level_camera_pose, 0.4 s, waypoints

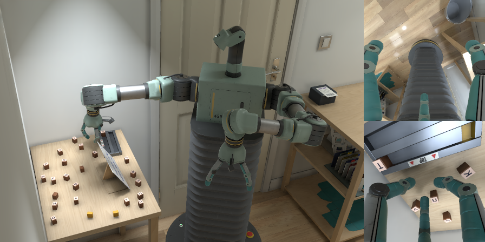R -398 1299 1756, -8 99 8, -51 3 -86, 37, tips 0 -26 146, 23 14 147, -23 14 147. L 203 1003 1143, 0 100 0, -93 0 -37, 142, tips 0 82 147, 71 -41 147, -71 -41 147. Base. Camera 1361, 2 56 83, 100 -4 0
R400825689492599508449503414037t500500500i500500500m500500500 L551751536500600500407500463142t500500500i500500500m500500500 B500500500

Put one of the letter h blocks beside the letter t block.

R385825646494600502491502400037i499500500m500499499
